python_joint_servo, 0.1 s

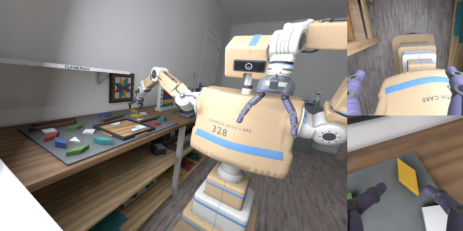R joints 36 124 -127 64 -3 10 -85, -200 -905 841, -30 -63 -72, -90 43 0, 60, tips 0 -38 146, 0 38 146. L joints 162 13 -91 110 -74 65 -74, 227 96 1032, 0 0 -100, -1 -100 0, 126, tips 0 75 146, 0 -74 147. Torso joints 319. Base. Camera 779 104 1145, -83 -51 -24, -54 83 11
right.servo_j([0.625, 2.159, -2.213, 1.123, -0.050, 0.177, -1.480])
right.gripper.move(0.060)
right.move_thumb(0.000, -0.038, 0.146)
right.move_index(0.000, 0.038, 0.146)
left.servo_j([2.822, 0.226, -1.597, 1.913, -1.285, 1.131, -1.294])
left.gripper.move(0.126)
left.move_thumb(0.000, 0.075, 0.146)
left.move_index(0.000, -0.074, 0.147)
torso.move(0.319)
base.move(0.000, 0.000, 0.000)

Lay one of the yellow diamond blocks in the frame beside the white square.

right.servo_j([0.963, 2.101, -2.452, 0.778, 0.016, 0.347, -1.649])
right.move_index(0.000, 0.039, 0.147)
left.servo_j([2.822, 0.226, -1.598, 1.913, -1.285, 1.130, -1.296])
base.move(0.000, 0.000, 0.001)
